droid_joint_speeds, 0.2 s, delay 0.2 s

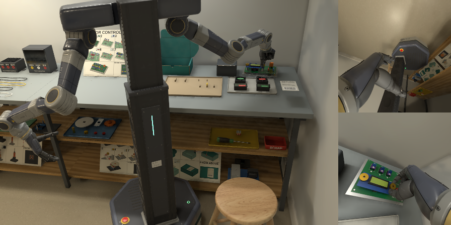R joints -78 -61 120 45 63 -52 -21, 242 -802 865, 2 -1 -100, 66 -75 2, 9, tips 16 29 125, 15 63 126, 6 45 70, -10 41 62, -22 41 56. L joints -36 -52 76 69 67 -100 56, 25 425 748, 26 -89 -38, 48 -23 85, 96, tips 15 12 123, 21 -106 124, 4 -106 125, -13 -107 122, -28 -104 102. Torso joints 598. Base. Camera -1228 220 1545, 83 -24 -50, -30 -95 -6

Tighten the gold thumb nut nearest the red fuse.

[0.00, 0.00, 0.00, 0.00, 0.00, 0.00, 0.00, 0.88, -0.055, 0.019, 0.001, 0.056, -0.018, 0.001, 0.000, 0.000, 0.000, 0.000, 0.000, 0.000, 0.000, 0.000, 0.000, 0.00, 0.00, 0.00, 0.00, 0.00, 0.00, 0.00, 0.00, 0.000, 0.000, 0.000, 0.000, 0.000, 0.000, 0.000, 0.000, 0.000, 0.000, 0.000, 0.000, 0.000, 0.000, 0.000, 0.000, 0.000, 0.000, 0.00]
